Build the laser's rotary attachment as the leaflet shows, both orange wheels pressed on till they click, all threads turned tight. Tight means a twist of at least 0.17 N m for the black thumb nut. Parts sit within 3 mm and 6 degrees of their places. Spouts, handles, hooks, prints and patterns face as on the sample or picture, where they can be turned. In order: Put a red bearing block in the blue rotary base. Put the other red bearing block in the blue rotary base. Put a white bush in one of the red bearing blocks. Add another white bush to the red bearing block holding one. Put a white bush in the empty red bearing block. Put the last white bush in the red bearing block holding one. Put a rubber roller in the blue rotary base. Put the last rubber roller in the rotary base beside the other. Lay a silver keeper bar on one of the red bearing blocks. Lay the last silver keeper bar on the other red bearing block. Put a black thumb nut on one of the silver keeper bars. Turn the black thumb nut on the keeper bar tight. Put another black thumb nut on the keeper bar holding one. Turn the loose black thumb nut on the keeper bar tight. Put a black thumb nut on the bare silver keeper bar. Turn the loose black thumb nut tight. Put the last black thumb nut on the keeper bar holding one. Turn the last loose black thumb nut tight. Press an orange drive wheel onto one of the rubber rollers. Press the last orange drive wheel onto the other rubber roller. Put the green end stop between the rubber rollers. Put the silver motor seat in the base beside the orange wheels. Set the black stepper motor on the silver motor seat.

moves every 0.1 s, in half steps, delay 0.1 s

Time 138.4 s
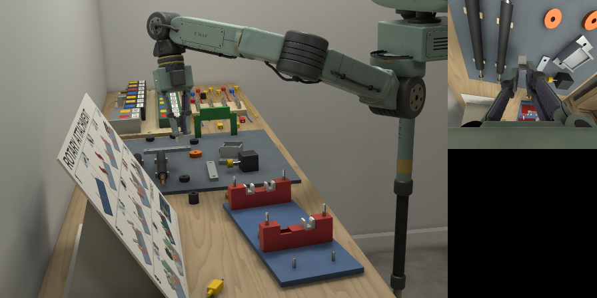C517 R476595602510597477590501543013e546551571

R546486400501464498500
R547492401501464498500
R548494399498464499500
R548494399498464499500
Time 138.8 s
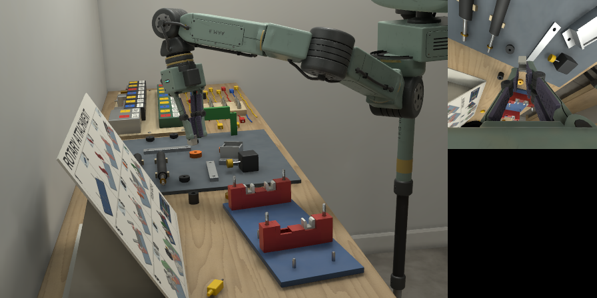C517 R485593581516597481576500565013e558550561

R546494398500464500500
R546494400500464500500
R546496398500464500500
R546496400498466499500
